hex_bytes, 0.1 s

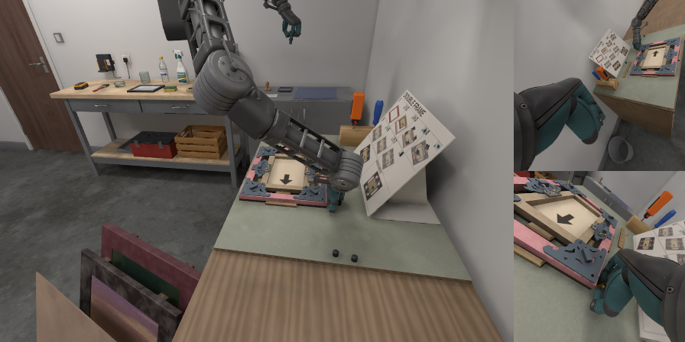R 209 541 664, 0 100 0, 21 0 98, 11, tips 18 29 107, 18 65 107, 6 43 74, -10 40 66. L 160 145 1463, 0 100 0, -62 0 78, 0, tips 21 -44 80, 17 -48 125, 6 -44 75, -10 -40 66. Base. Camera 1392, -2 52 86, 100 5 0

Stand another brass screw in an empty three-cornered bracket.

803801817800800800E3B800800800800800800800800800800800800800800800800800800FFF800800800800800800800800800800800800800800800
